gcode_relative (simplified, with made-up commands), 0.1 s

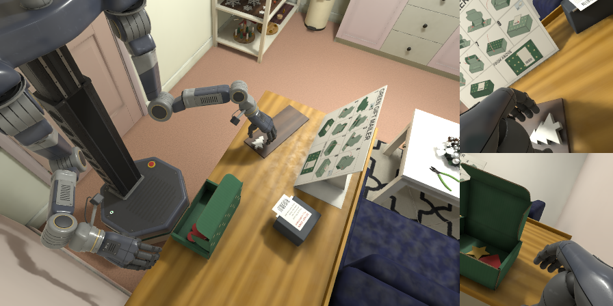R 438 -280 113, 28 35 -89, 95 1 31, 67, tips 15 6 124, 21 88 126, 4 88 125, -12 89 122, -28 90 108. L 548 298 46, 0 0 -100, -99 -10 0, 58, tips 15 -10 124, 21 -83 125, 4 -83 125, -13 -84 122, -28 -86 109. Base. Camera 721 -342 933, -23 49 -84, 88 48 3

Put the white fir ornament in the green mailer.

T1 G91 G1 X0.0 Y0.0 Z0.0 A0.0 B0.0 C0.0 S67.5
T2 G91 G1 X0.3 Y0.1 Z-6.6 A0.0 B0.0 C0.0 S58.8
